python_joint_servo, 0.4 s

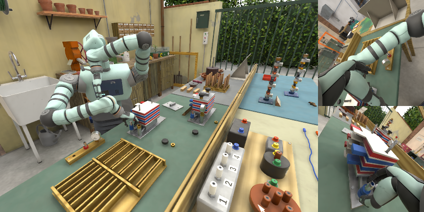R joints 82 30 -59 104 -120 75 165, 412 98 56, -18 4 -98, 14 99 1, 32, tips 13 17 104, 20 62 105, 5 61 105. L joints 150 38 -83 122 -103 99 -96, 322 -46 241, -15 1 -99, -99 -3 14, 81, tips 13 10 103, 18 -89 104, 3 -90 105. Torso joints 150. Base. Camera 1175 46 537, -86 26 -44, 30 95 -3
right.servo_j([1.427, 0.524, -1.034, 1.823, -2.091, 1.308, 2.887])
right.gripper.move(0.032)
right.move_thumb(0.013, 0.017, 0.104)
right.move_index(0.020, 0.062, 0.105)
right.move_middle(0.005, 0.061, 0.105)
left.servo_j([2.621, 0.667, -1.451, 2.121, -1.801, 1.721, -1.667])
left.gripper.move(0.081)
left.move_thumb(0.013, 0.010, 0.103)
left.move_index(0.018, -0.089, 0.104)
left.move_middle(0.003, -0.090, 0.105)
torso.move(0.150)
base.move(0.000, 0.000, 0.000)

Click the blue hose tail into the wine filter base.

right.servo_j([1.437, 0.526, -1.028, 1.827, -2.086, 1.317, 2.891])
right.move_middle(0.004, 0.061, 0.105)
